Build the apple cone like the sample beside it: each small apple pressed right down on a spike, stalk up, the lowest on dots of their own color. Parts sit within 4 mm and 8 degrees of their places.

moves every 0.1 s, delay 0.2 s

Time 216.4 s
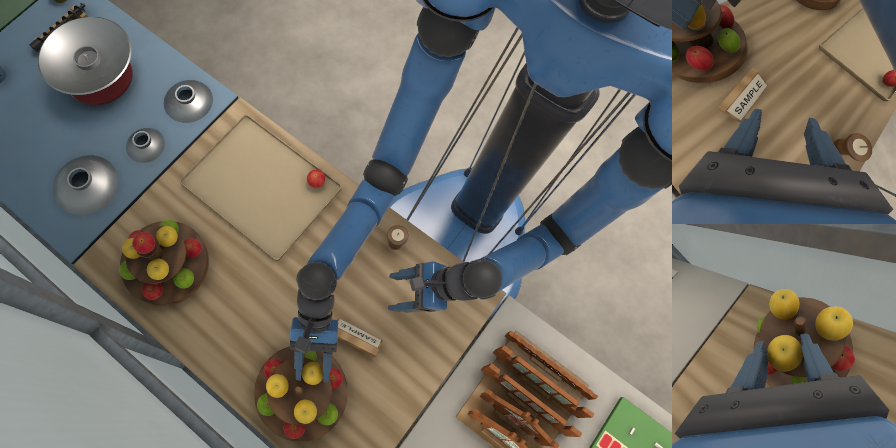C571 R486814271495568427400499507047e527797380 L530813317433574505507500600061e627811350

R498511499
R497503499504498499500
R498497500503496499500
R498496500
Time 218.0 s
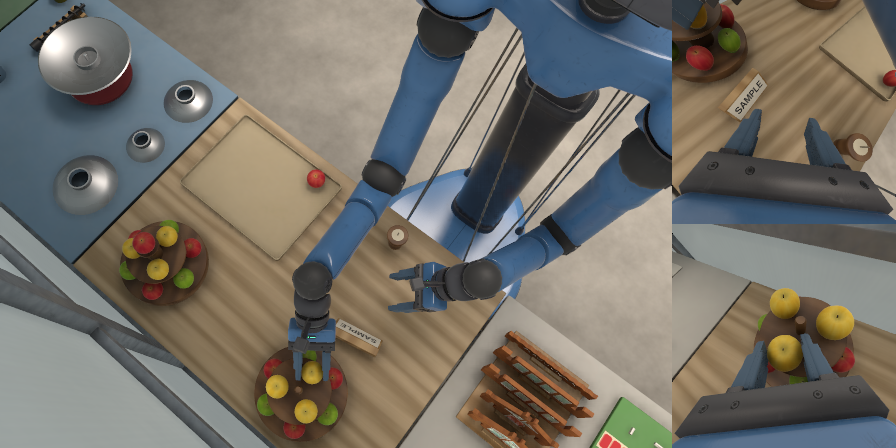C571 R486814271498569428400500502048e526797380 L530813316433574505507500600061e627811350

R501498500 L500500501500500500503
R501492501 L501500507500501500500
R499484504 L503501516500503501500
R496475514501502500500 L505503529500506502500
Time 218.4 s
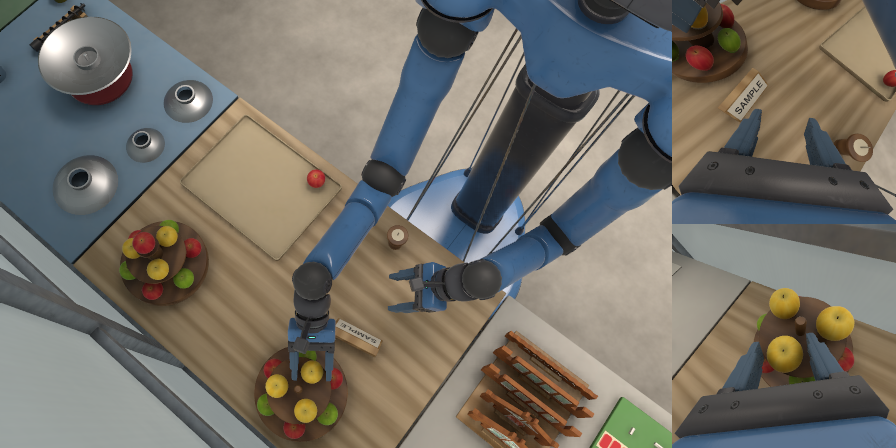C571 R486814271498569428400500503061e526797380 L530814316433574505507500600061e627811350

R493470526501505500500 L506504541501509502500
R490479539501506499500 L507505549501510502500
R487491548501506499500 L508505551501510503500
R486498552501507500500 L507505549501510503500
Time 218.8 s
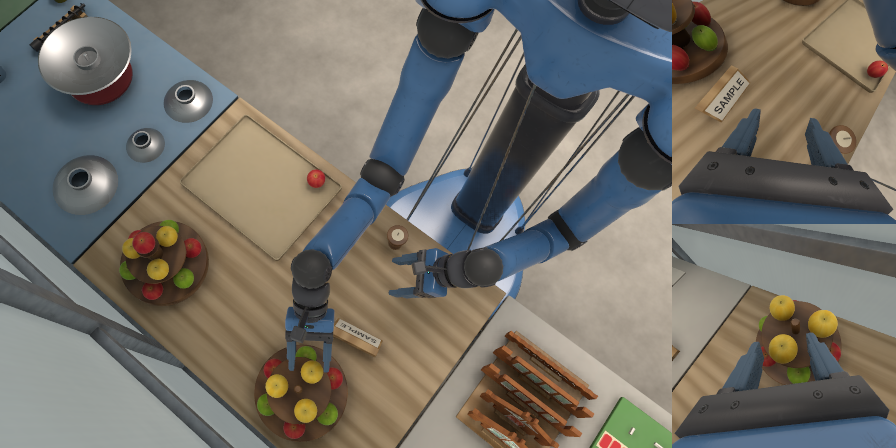C571 R484804277495570429400500506061e525797381 L532815328432573511516500599064e633812354

R486500552501507500500 L506505544500510502500
R485501552501507499500 L505504533500507502500
R485502553501507499500 L504502521501504501500
R486502553501507500500 L502501509
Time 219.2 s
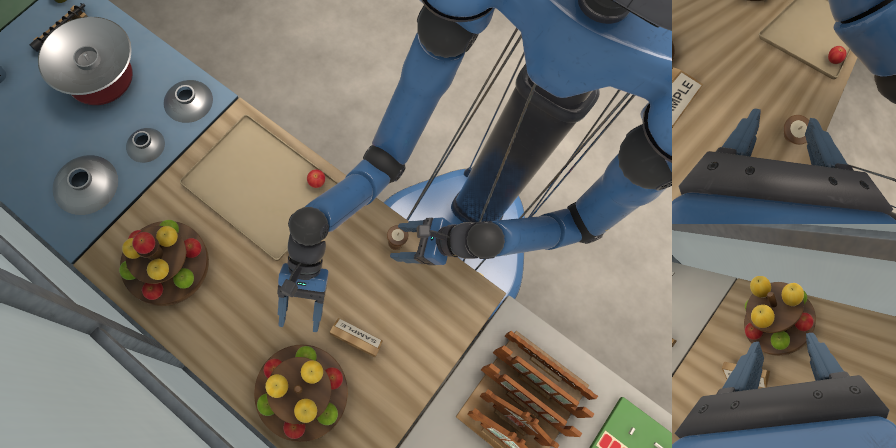C571 R478801299488570430401500516061e527803393 L535817350432570521530500595064e643811358

R486501553501507500500 L500500503500501500500
R486501552501507500500 L500500500500501500500
R485501553501507500500
R485501553501508499500
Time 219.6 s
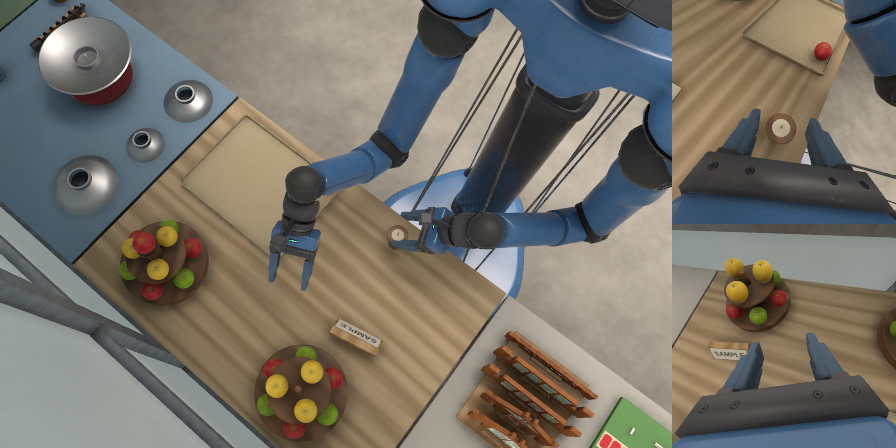C571 R472802322482571432404500527061e531807405 L536818355432570524534500594064e646811358

R486501552502508499500
R486501552502507500500
R485501553501507500500
R486501553501507500500
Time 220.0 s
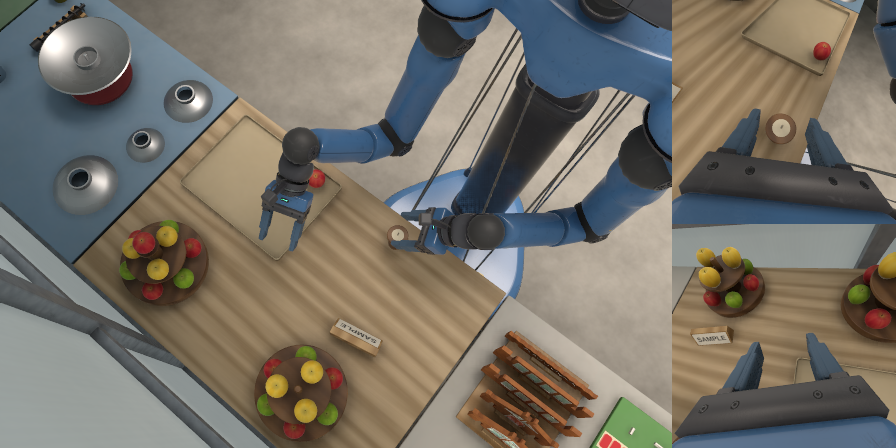C571 R465802345475572436407501537061e535810413 L536818355432570525534500594064e646811358

R486501553501507500500
R485501553501507499500
R485501553501507499500
R486500553501507500500
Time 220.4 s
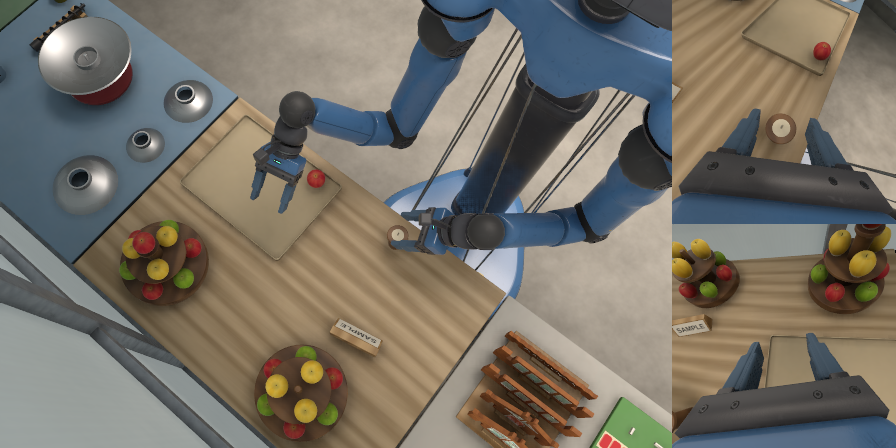C571 R459802368468573439412500547061e537810419 L536818355432570525534500594064e646811358

R486501553501508500500
R486501551501507500500
R487500547501506500500
R490500535501505500500
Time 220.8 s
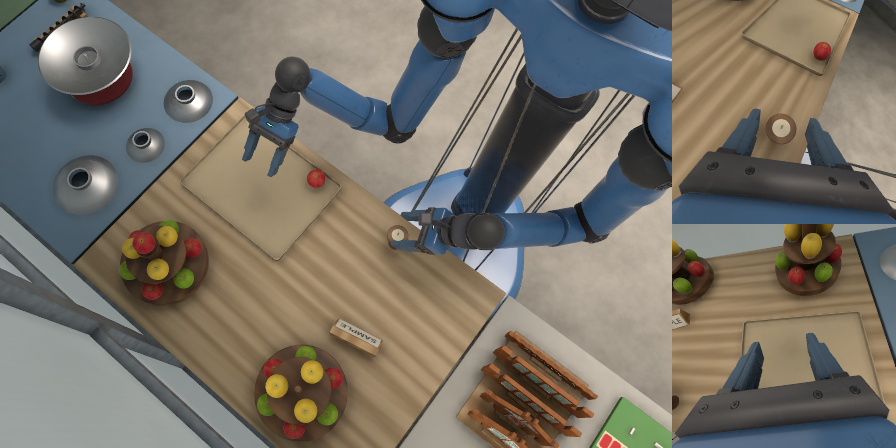C571 R453802391462573444417500556061e536810423 L536818355432570525534500594064e646811358

R493500522501504500500
R497500510
R500500503
hold
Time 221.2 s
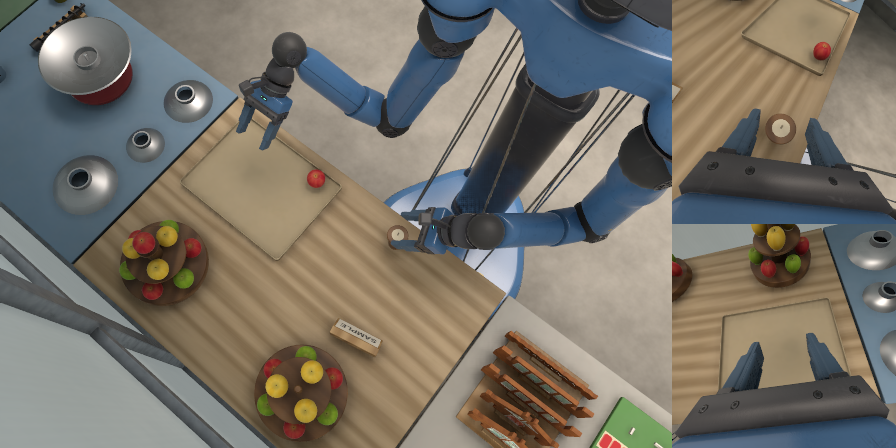C571 R449802407458574447422500562061e534810426 L536818355432570525534500594064e646811358

R500500500
hold
hold
L499505501
L498511501
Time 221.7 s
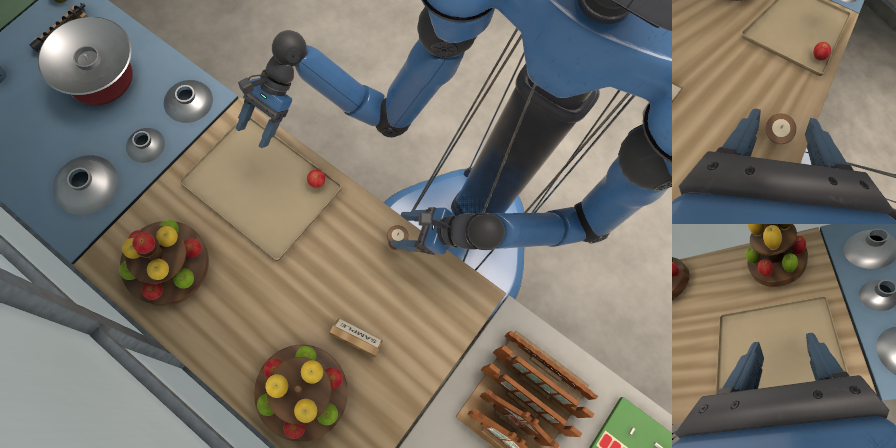C571 R448802408458574448422500563061e533810426 L536818355432570525534500594064e646811358

L496518502
L495523502
L495520502
L497514501
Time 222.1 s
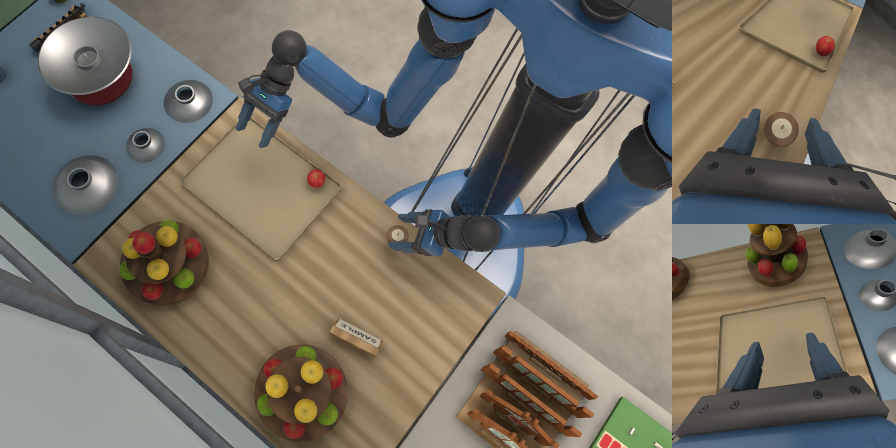C571 R448802408458574448422500563061e533810426 L534824356433570525534500594064e647811358

L499507500
L500502500
hold
L500500500500500500480
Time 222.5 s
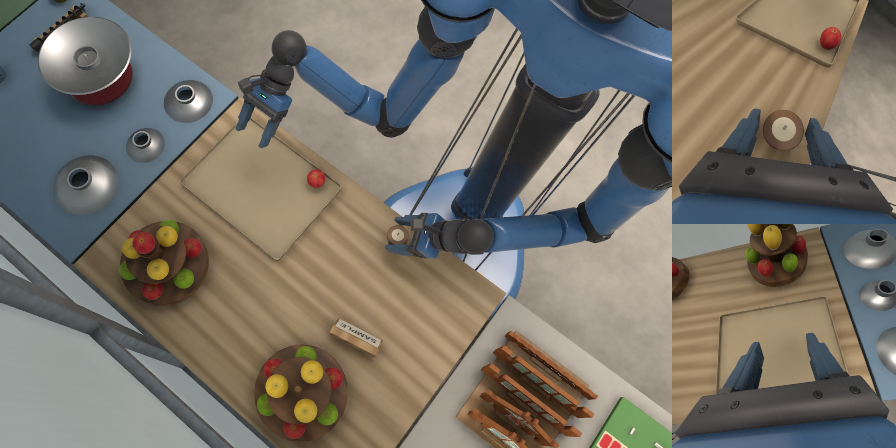C571 R448802408458574448422500563061e533810426 L533829356432570525534500594064e648811358

hold
hold
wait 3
L501498501
L500491501
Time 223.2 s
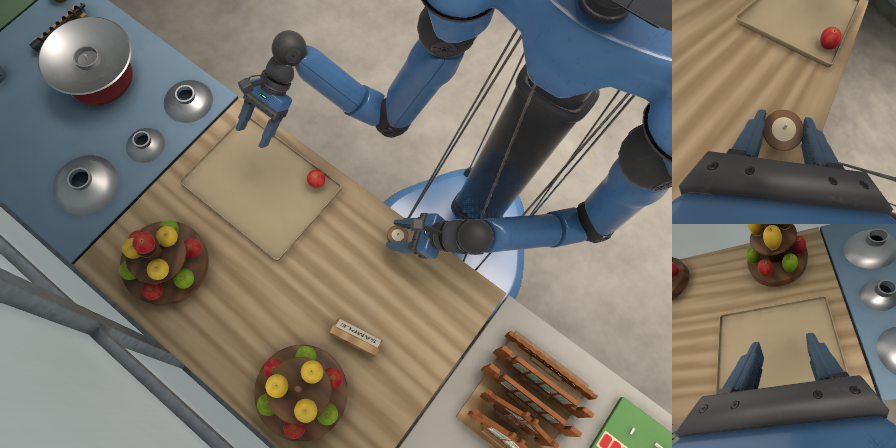C571 R448802408458574448422500563061e533810426 L533830356432570525534500594051e648811358

L500482500
L499468499500499500500
L498456497500498500500
L496450493500497500500
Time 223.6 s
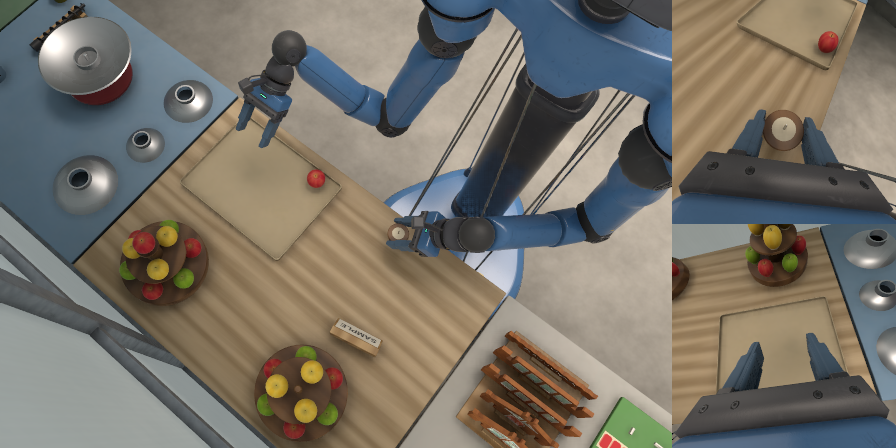C571 R448802408458574448422500563061e533810426 L533826356432570525534500594050e647811358

L493448488500496500500
L488451481500496500500
L483457474500496500500
L478465467500496500500
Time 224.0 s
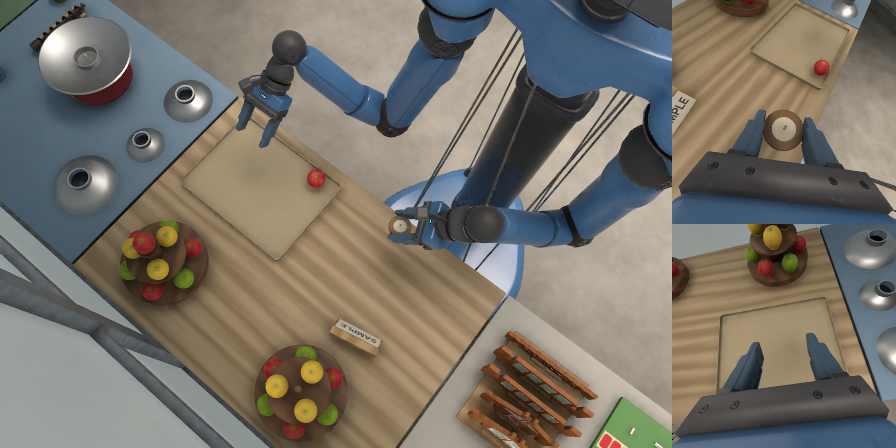C571 R448802408458574448422500563061e533810426 L532805353431569521530500595050e634812355

L474474461500496500500
L473483457500497500500
L472490455500496500500
L471495454500496500500
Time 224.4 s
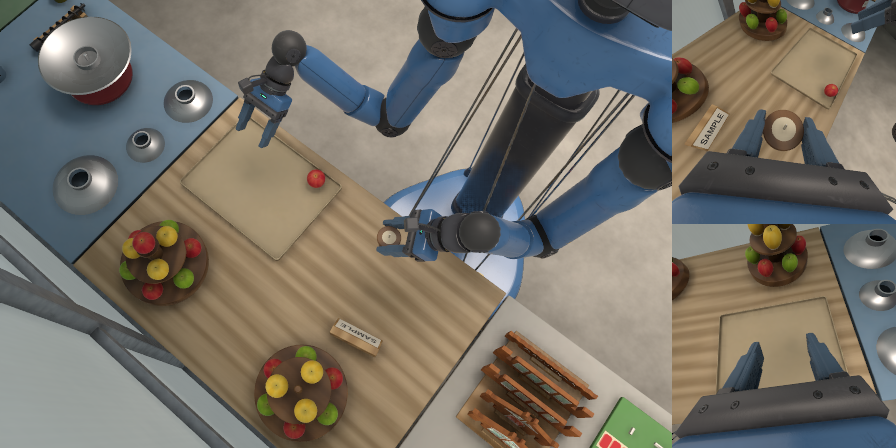C571 R448802408458574448422500563061e533810426 L522789339430569518524500597050e613808347

L471498454499496501500
L471500454499496501500
L471500454500496500500
L471500454500496500500
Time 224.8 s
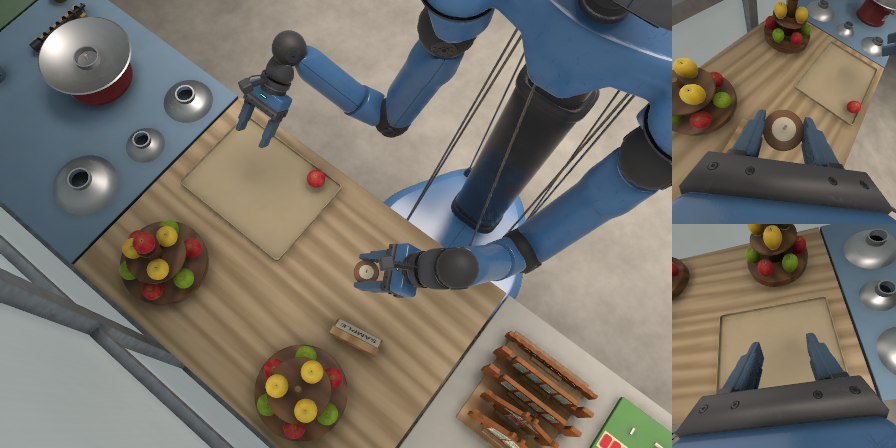C571 R448802408458574448422500563061e533810426 L510786319430570514519500598050e601803337

L470500454499495501500
L470500454499495501500
L471501454500496500500
L471502454500496500500
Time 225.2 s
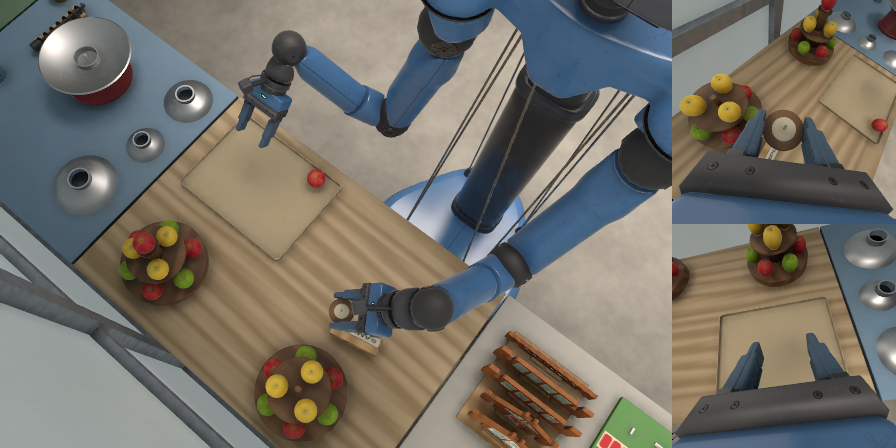C571 R448802407458574448422500563061e533810426 L497786299429570510514499599050e591795327

L471504454499496500500
L472506456499496500500
L474508460499496501500
L482511472499497501500
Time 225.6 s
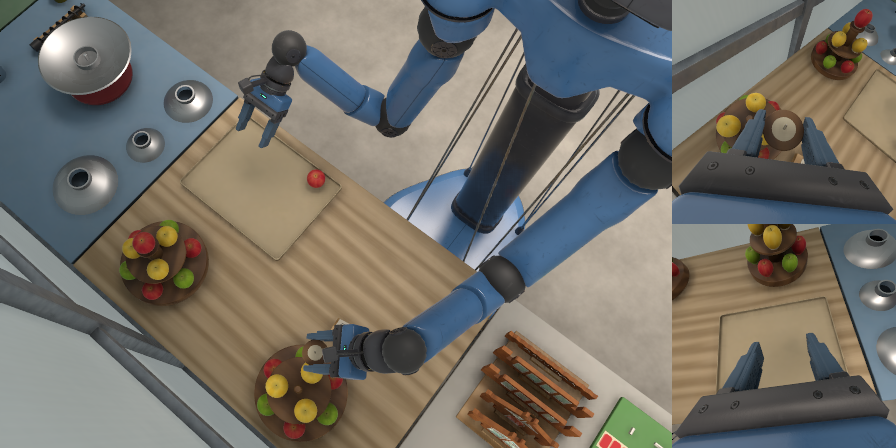C571 R448802408458574448422500563061e533810426 L484787278429570506508499600050e583784316

L490512485
L496508495
L499503499500499500500
L500500501
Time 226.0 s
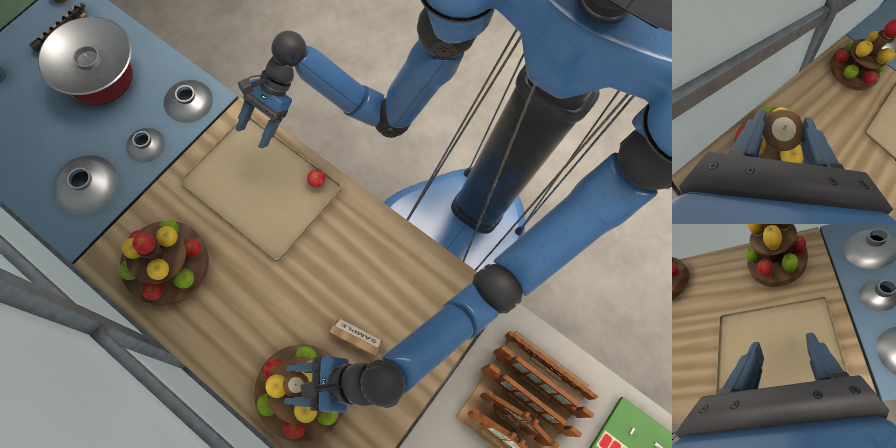C571 R448802407458574448422500563061e533810426 L476791265428569503504500600050e578775310

hold
L500501500
L500507500
L501513501
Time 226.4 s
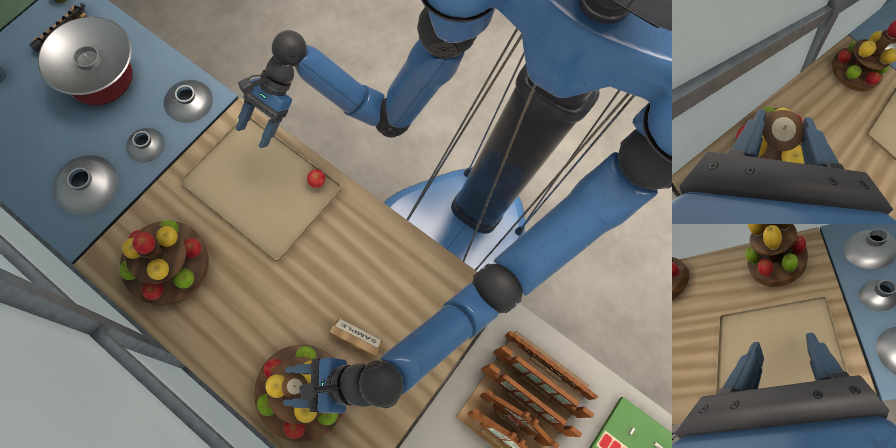C571 R448802408458574448422500563061e533810426 L476792265428569503503500600050e578775310

L501516501
L500516500
L500516500
L501517500
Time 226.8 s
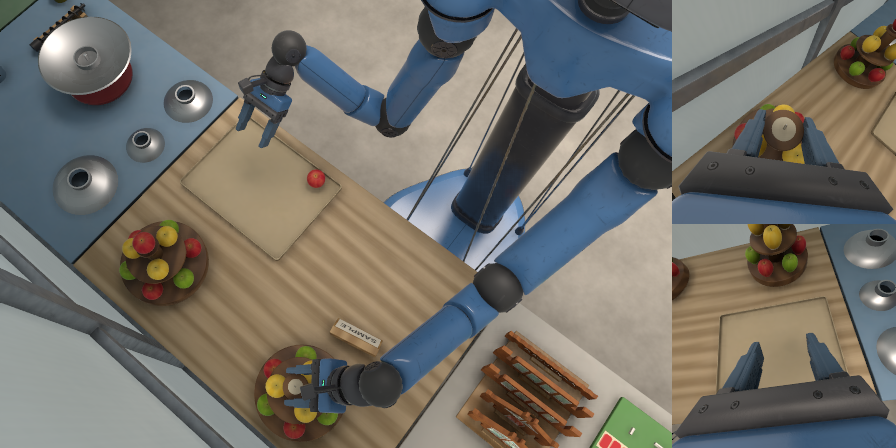C571 R448802408458574448422500563061e533810426 L476797265428570503503500600050e579777311

L500516500
L500514500
L500508501
hold
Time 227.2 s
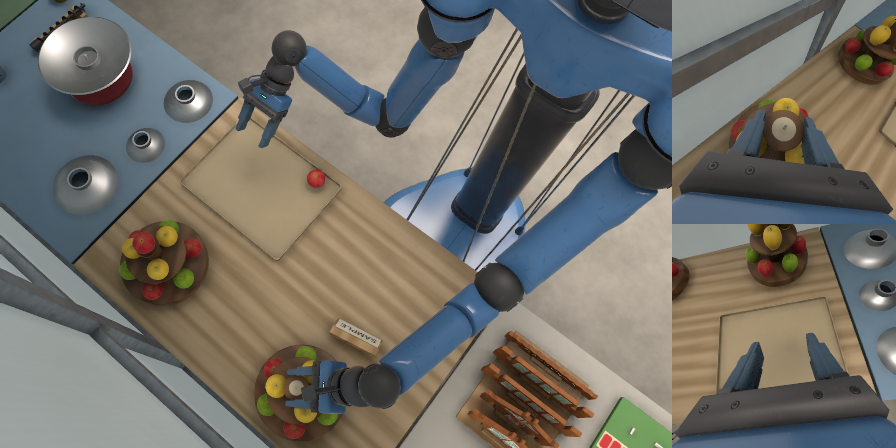C571 R448802408458574448422500563061e533810426 L475804265428569503503500600050e580778312

hold
L500501500500500500514
hold
hold
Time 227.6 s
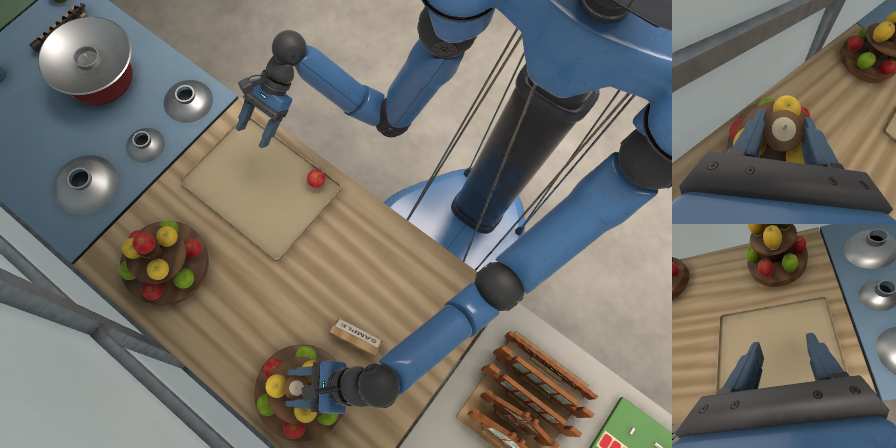C571 R448802408458574448422500563061e533810426 L475806265428569502503500600050e580778312

R500500500 L500500500
L500495500
L501487500
L500474502500502500500
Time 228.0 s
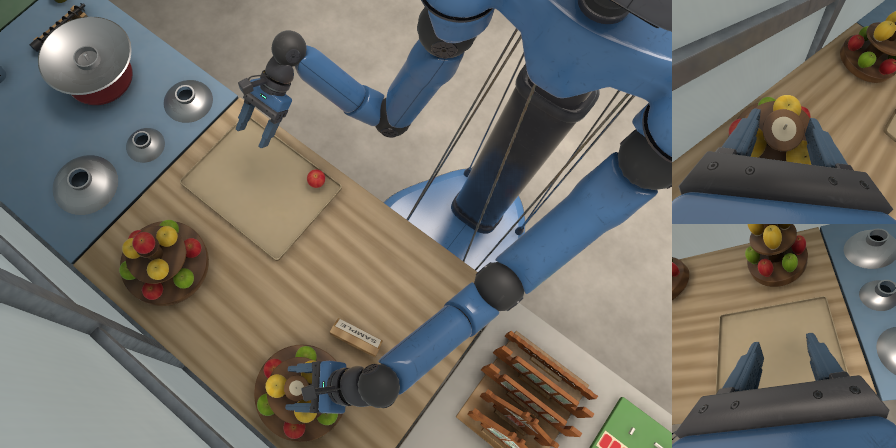C571 R448802407458574448422500563061e533810426 L475807265428569502503500600064e580779312

L500461505500507500500
L501461517500511500497
L502474536500513500500
L503489552500515500500
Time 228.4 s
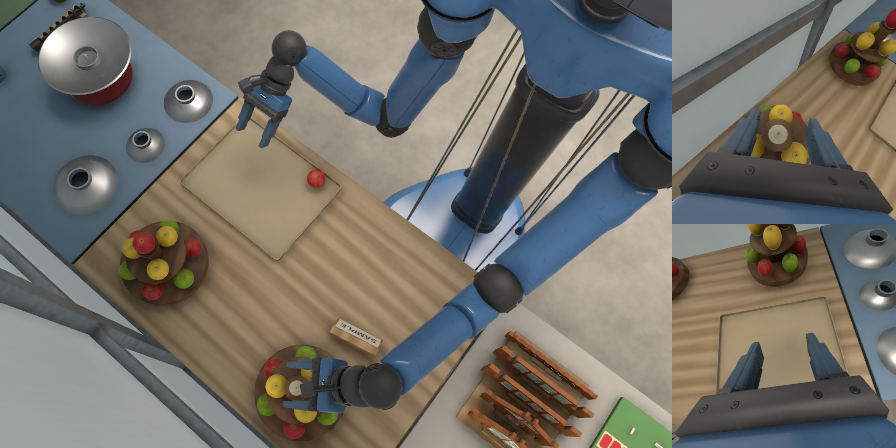C571 R448802408458574448422500563061e533810426 L476793267428569507510500599064e578776311

L503497557501515500500
L503499558501515500500
L503500558500515500500
L503500557500515500500
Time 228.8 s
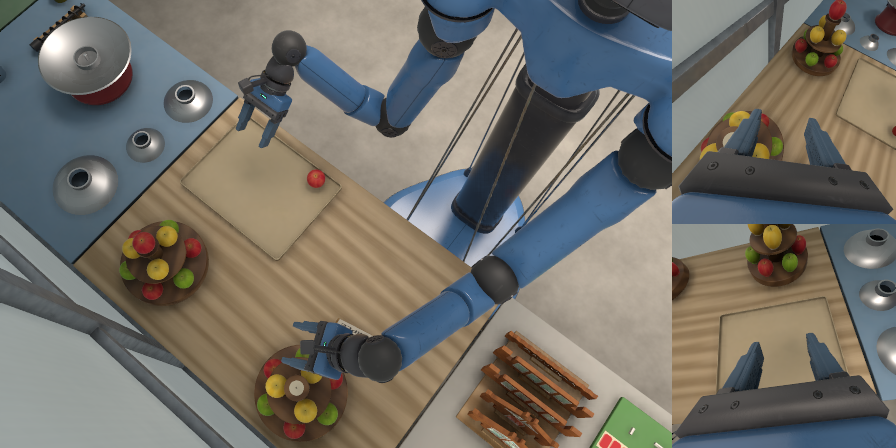C571 R448802408458574448422500563061e533810426 L477789289431569522531500595061e578779316

L503500557500515500500
L503500558501515499500
L504500557501515499500
L504500557500515500500
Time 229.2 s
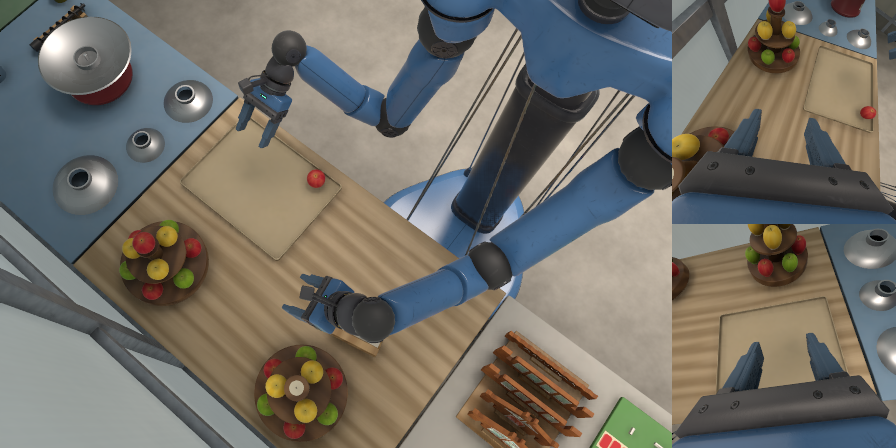C571 R448802407458574448422500563061e533810426 L478789314438569537552501586061e578784324

L504500556500515500500
L504500556501515500500
L504499556501514500500
L505499556500514500500
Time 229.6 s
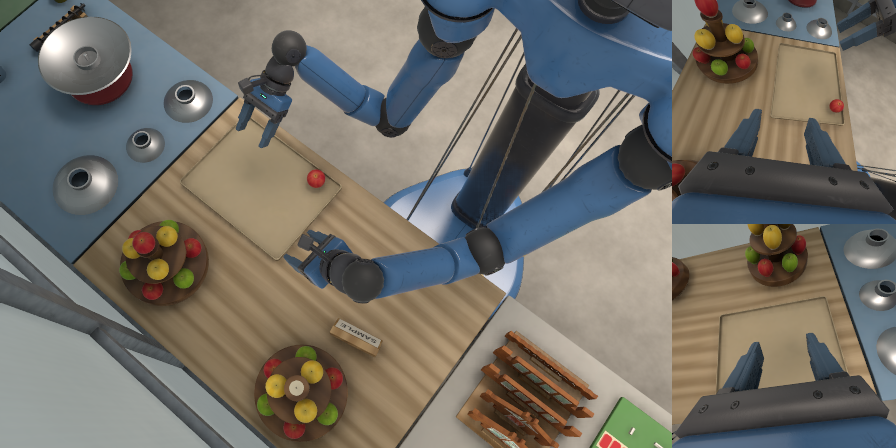C571 R448802408458574448422500563061e533810426 L480789339448570550569500572061e576786333

L505500556500515500500
L505500556500515500500
L505499556500515500500
L505499555500514500500
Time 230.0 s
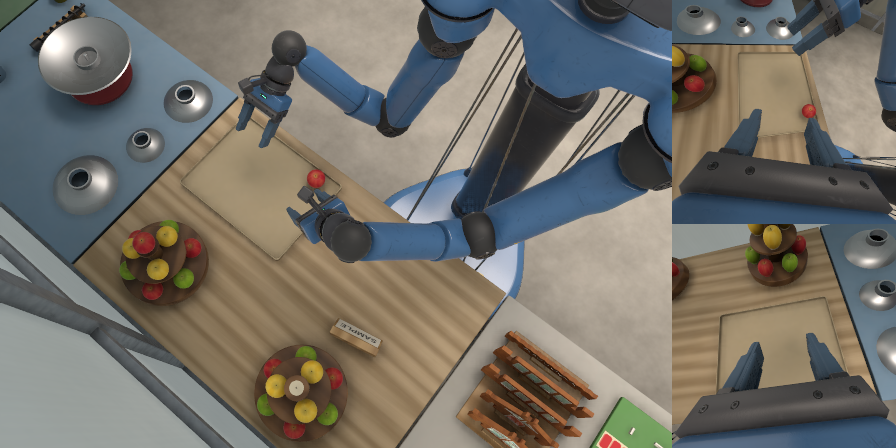C571 R448802408458574448422500563061e533810426 L482789364461570560584500555061e574786341

L504500555501514500500
L504509549501515500500
L504525537500515500500
L504540522500514500500
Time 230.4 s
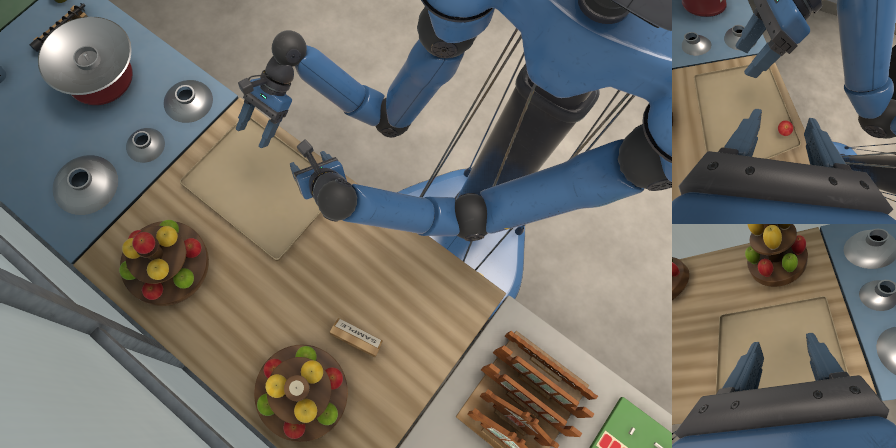C571 R448802408458574448422500563061e533810426 L483789388475569568594500535061e570784351

L504549509500514500500
L503551501500514500500
L502551499500514501500
L502543499500511501500
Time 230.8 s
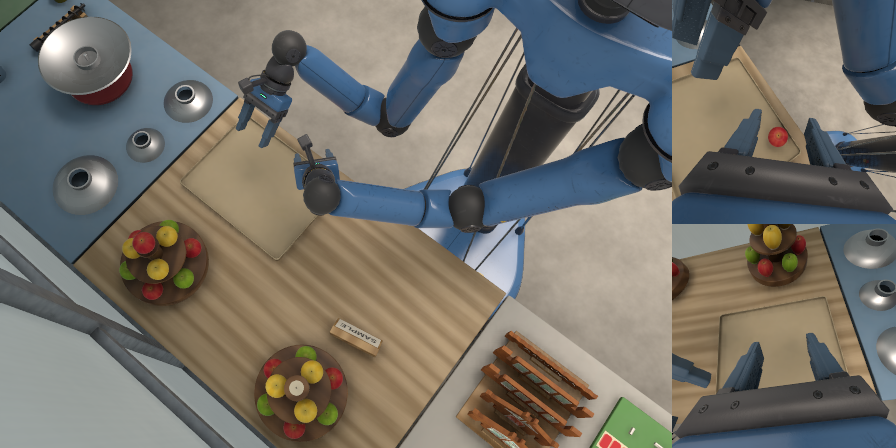C571 R448802408458574448422500563061e533810426 L485808397491570571599500513061e569783355

L502530499500508500500
L501516500
L501505500
hold
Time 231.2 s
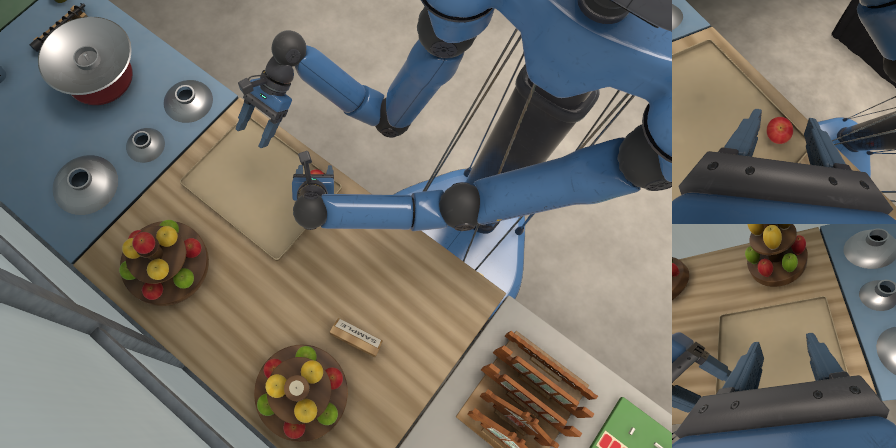C571 R448802408458574448422500563061e533810426 L486824397502569572600500498061e565778355

hold
L500500500500501500500
hold
hold
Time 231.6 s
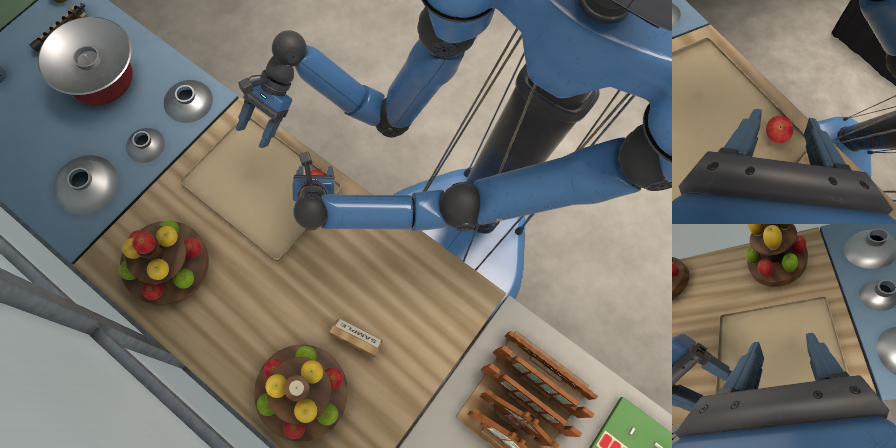C571 R448802408458574448422500563061e533810426 L486825396501569572600500498061e565778355

hold
L500505501
L500511502
L500519504
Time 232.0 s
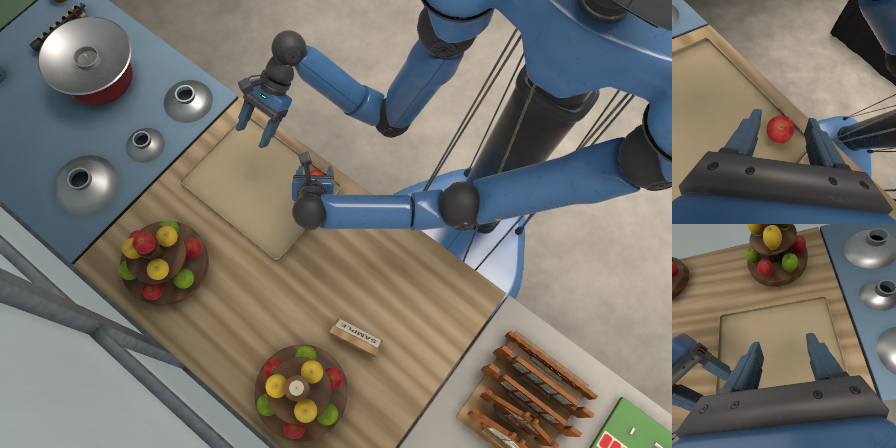C571 R448802408458574448422500563061e533810426 L486825397502569572600500497061e564778355

L500524505
L500520504
L500513503
L500507502
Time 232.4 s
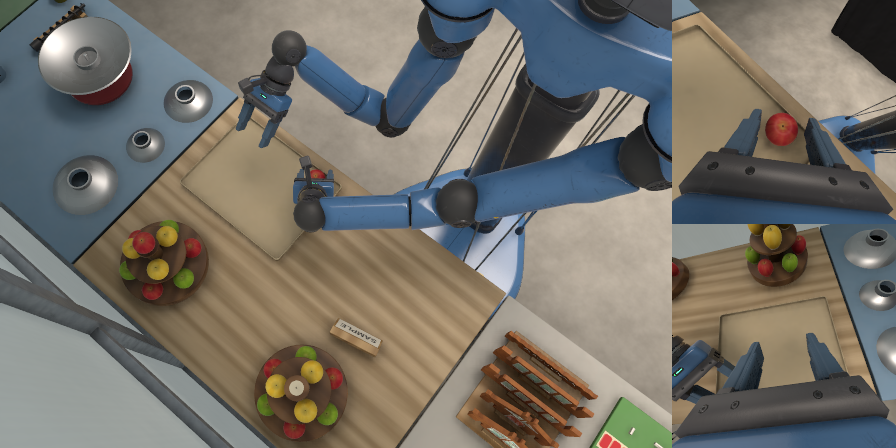C571 R448802408458574448422500563061e533810426 L486834398502569572600500497061e563776355

hold
hold
L500500500499500500480
hold
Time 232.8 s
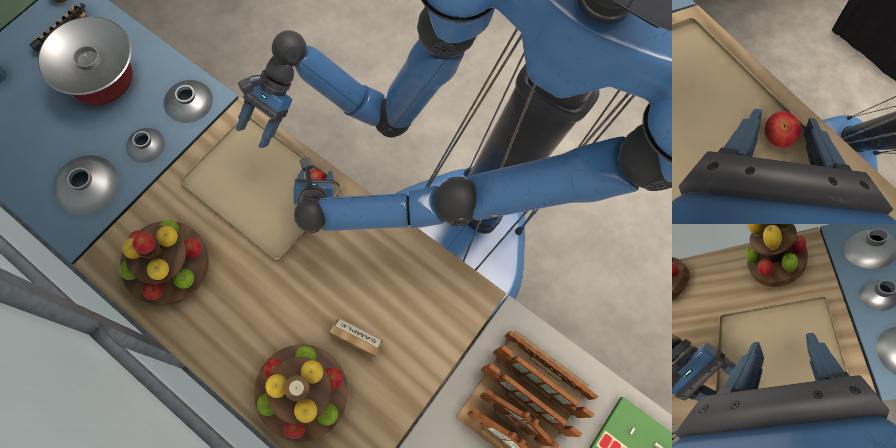C571 R448802408458574448422500563061e533810426 L486836399502569572600500497061e561774356

hold
hold
hold
hold
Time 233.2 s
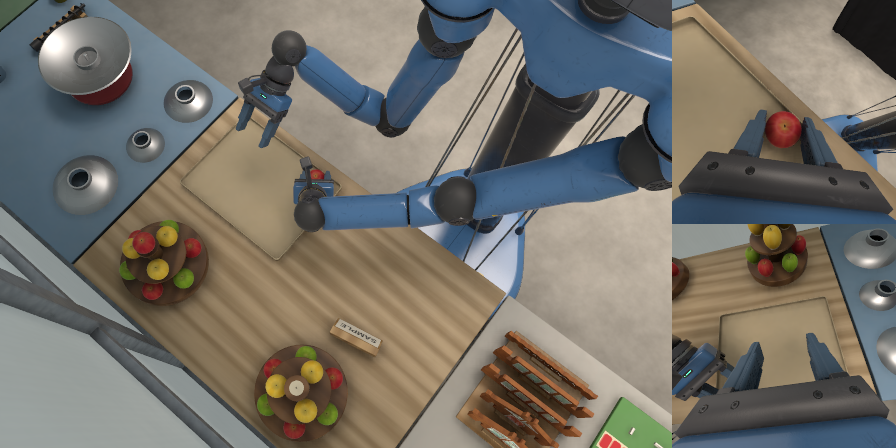C571 R448802408458574448422500563061e533810426 L486837399502570572600500497048e562774356

L501498500
L500491500
L500482500501499500500
L499469500501495500500
L499459500500491500500
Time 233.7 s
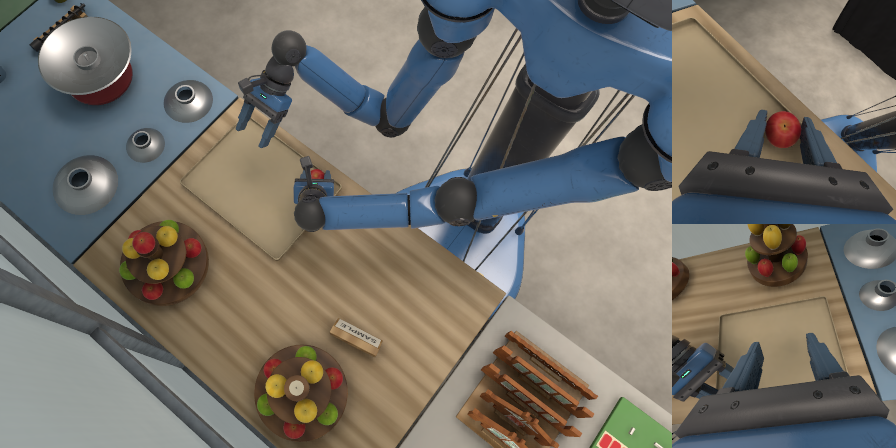C571 R448802408458574448422500563061e533810426 L486835399502570572600500497047e562775356

L499451497500487500500
L498447494501485500500
L497447486501484500500
L496450478500484499500
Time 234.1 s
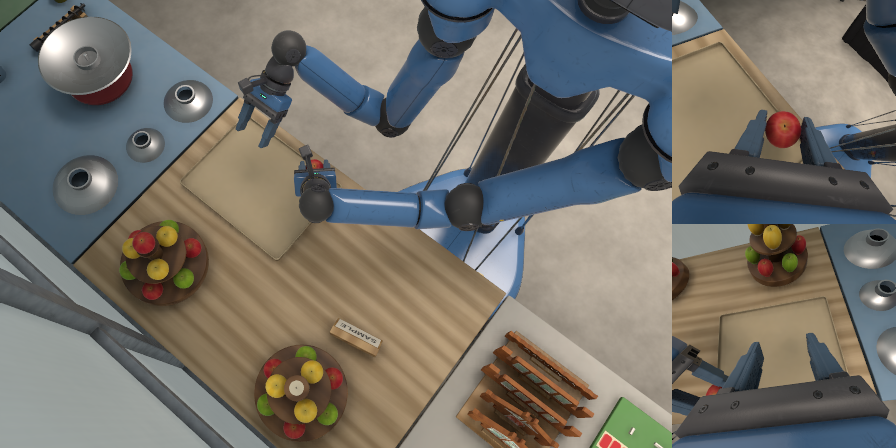C571 R448802408458574448422500563061e533810426 L485818398492570571599500510047e569783356

L495457468500484499500
L495464460500484500500
L496474453501484500500
L496482448501484500500
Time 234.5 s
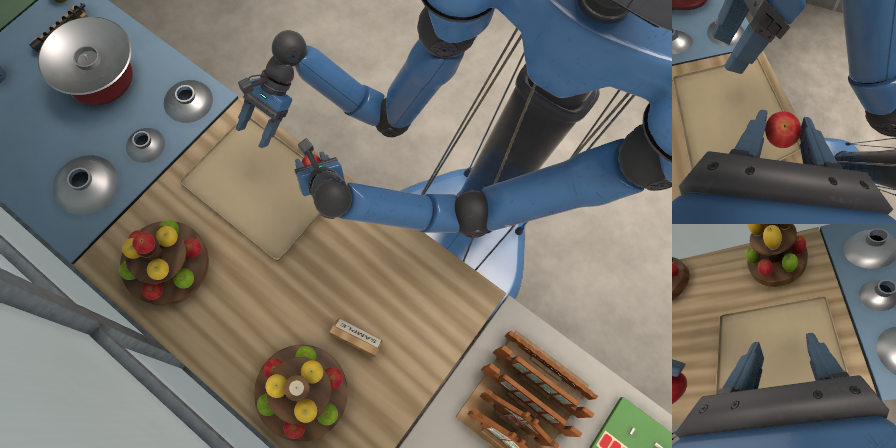C571 R448802408458574448422500563061e533810426 L483797389475570567594500534047e572786353

L496490445500484500500
L495496444499484500500
L495499444500484500500
L496499444500484500500
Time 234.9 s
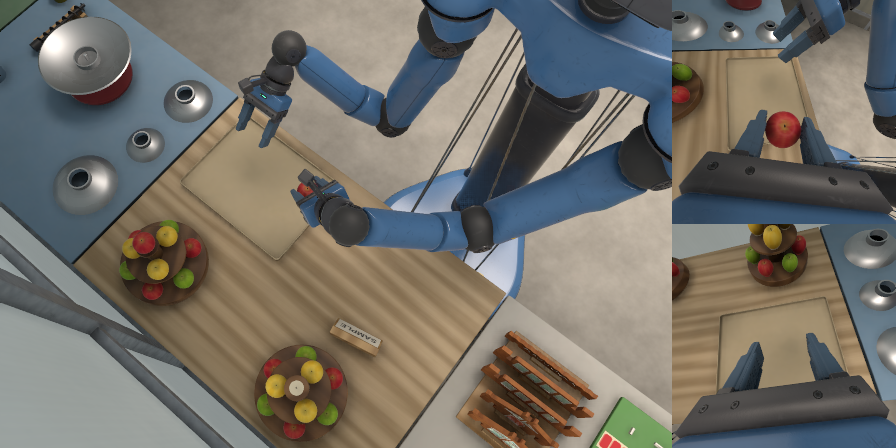C571 R448802408458574448422500563061e533810426 L482788366460569560583500556047e574787344

L496500443499483500500
L496500443499483500500
L496500443500484501500
L496500444500484501500
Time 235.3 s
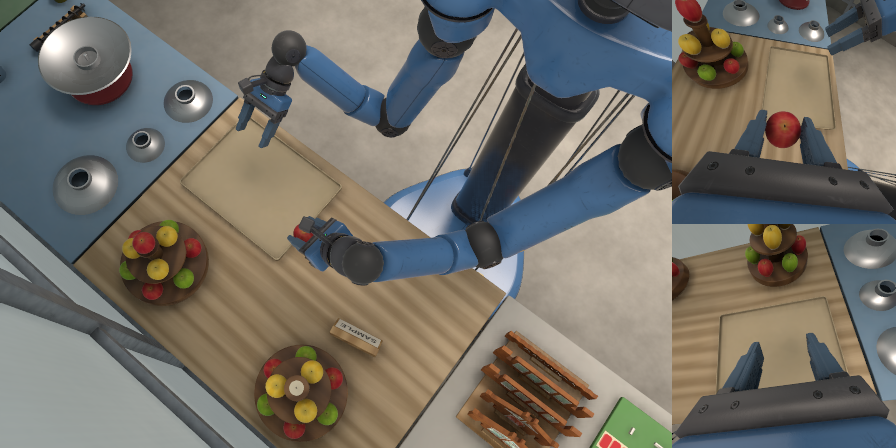C571 R448802408458574448422500563061e533810426 L480788341446570548566500575047e577787336

L497500443500483500500
L497499442500483500500
L497500443499484500500
L497500443499484500500
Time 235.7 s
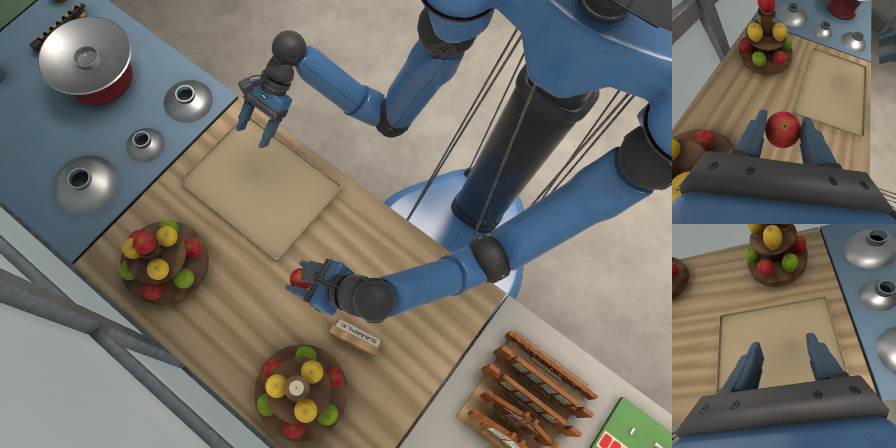C571 R448802408458574448422500563061e533810426 L478788316436569533545499589047e579786328

L498499443500483500500
L498499443500483500500
L498499444499484500500
L498500446499485500500
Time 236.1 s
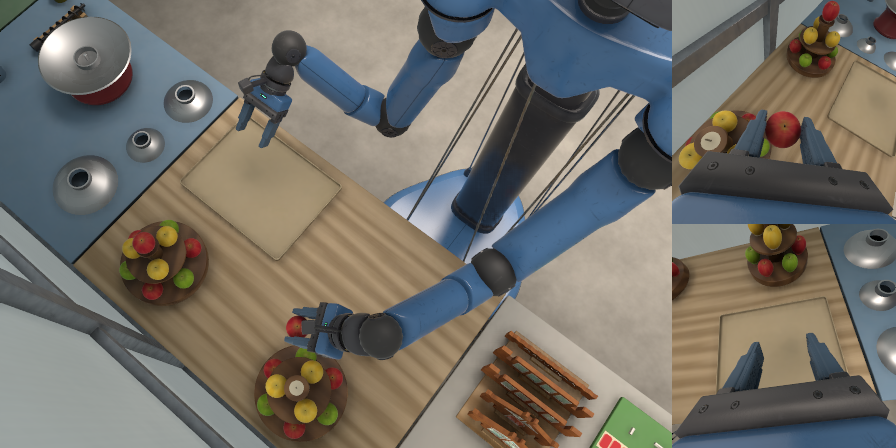C571 R448802408458574448422500563061e533810426 L477788291430569516522499598047e579782320

L499500458500488500500
L499499473500492500500
L500499487
L500499497
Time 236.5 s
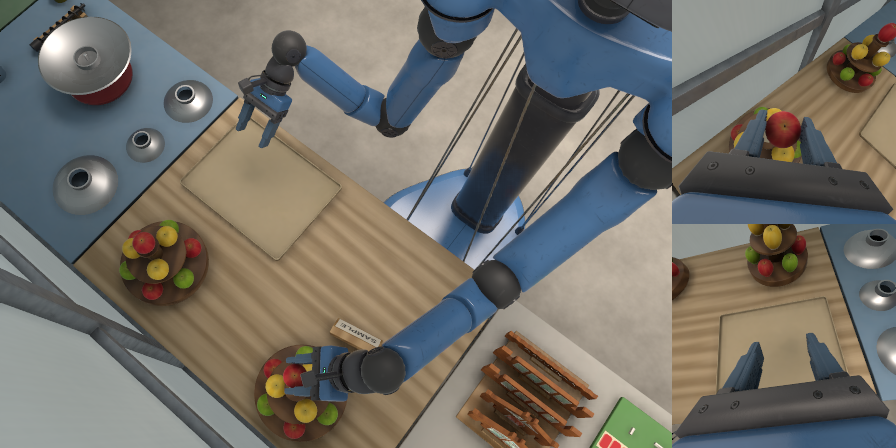C571 R448802407458574448422500563061e533810426 L476788268428569501500499600047e578777312

L500500501500499500500
hold
hold
L500508501
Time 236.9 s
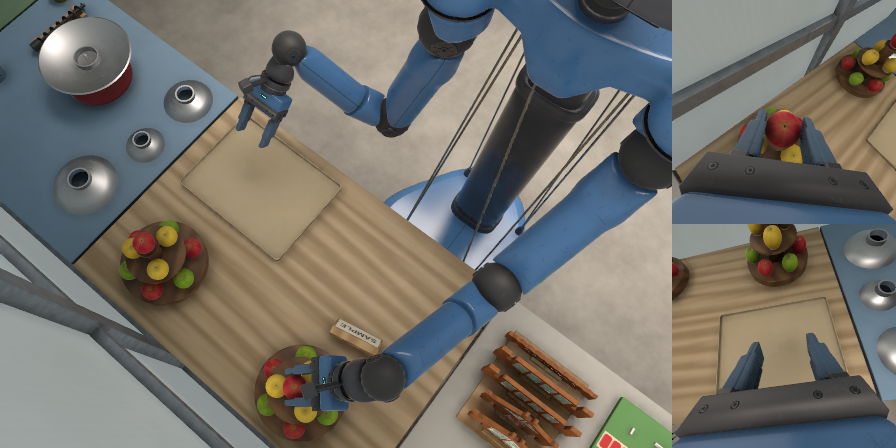C571 R448802408458574448422500563061e533810426 L476788264428569498496500600047e578776311

L500517501
L500520501
L500519500
L500519500
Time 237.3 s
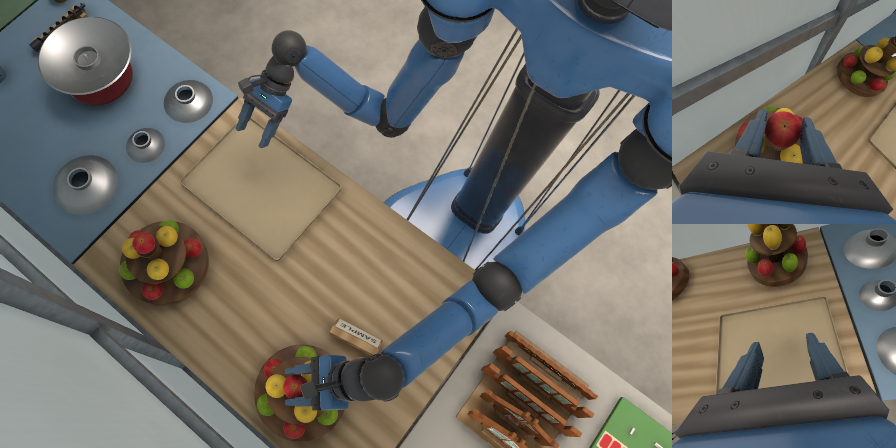C571 R448802408458574448422500563061e533810426 L476792265428570498496500600047e578777312

L500518500
L500517501
L499520500
L499516500
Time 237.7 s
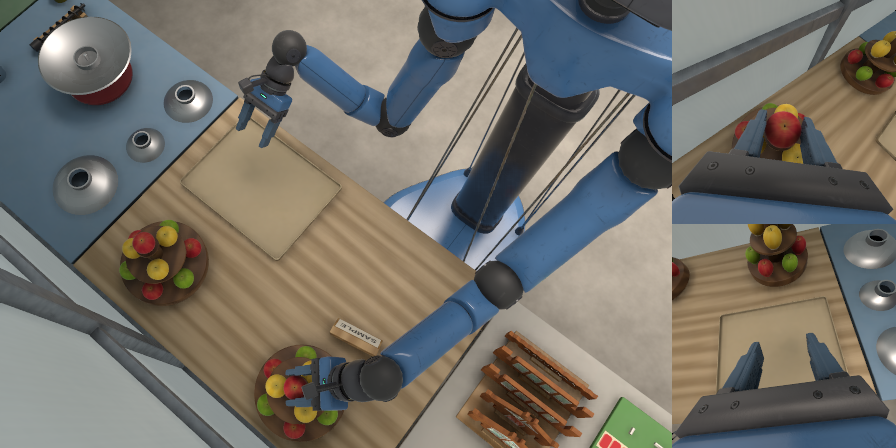C571 R449802408458574448422500563061e533810426 L476798265427568497496500600048e580779313

R497502497501500499500 L500511500
L500504500
L501497500
R500499500 L501496500
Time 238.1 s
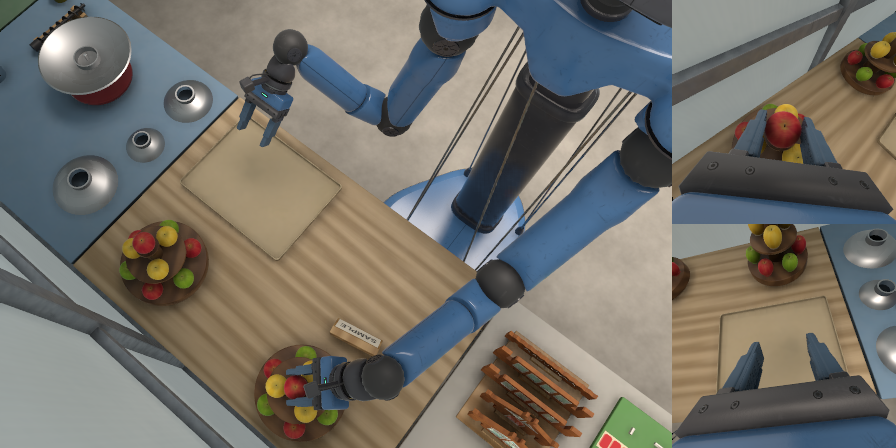C571 R449802408458574448422500563061e533810426 L476798265426568497496501600048e580779313

hold
hold
hold
hold
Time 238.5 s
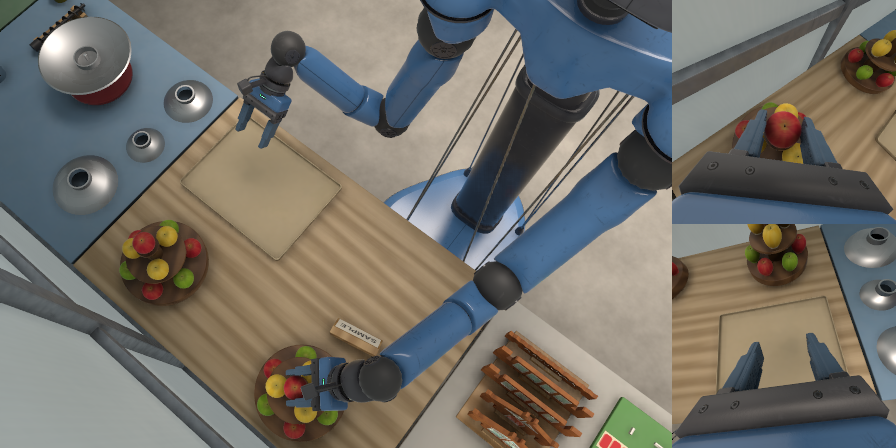C571 R448802407458575448422500563061e533810426 L476798265428570498496500600048e579778313

hold
L500501500
L500503500500500500513
hold
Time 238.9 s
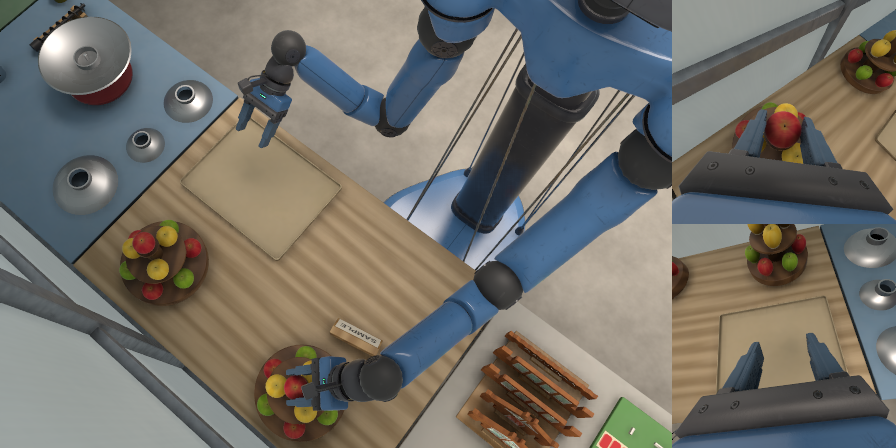C571 R448802408458575448422500563061e533810426 L476797265428570498496500600048e579778313

hold
hold
hold
hold
